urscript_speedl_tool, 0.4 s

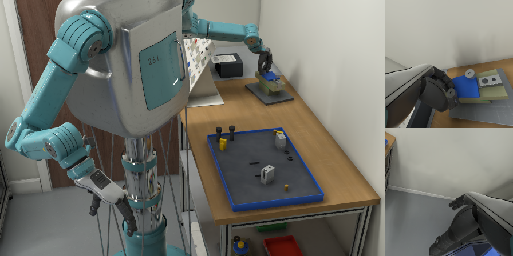R -196 795 892, 0 100 0, 86 0 -51, 96, tips 15 -12 123, 21 106 124, 4 106 125. L 305 931 2016, 0 100 -1, -59 -1 -80, 25, tips 17 -26 124, 24 -66 125, 6 -67 125. Base. Camera 1888, 0 52 85, 100 1 0

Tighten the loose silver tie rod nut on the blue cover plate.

speedl(in_tool([0.000, 0.000, 0.000, 0.00, 0.00, 0.00]), a=5) # right
rq_move(0) # right
set_thumb([0.000, 0.000, 0.000]) # right
set_index([0.000, 0.000, 0.000]) # right
set_middle([0.000, 0.000, 0.000]) # right
speedl(in_tool([-0.001, -0.002, 0.000, 0.01, 0.01, -2.05]), a=5) # left
rq_move(183) # left
set_thumb([-0.003, 0.002, 0.000]) # left
set_index([0.000, -0.007, 0.002]) # left
set_middle([0.000, -0.003, 0.000]) # left
set_base([0.000, 0.000, 0.000])
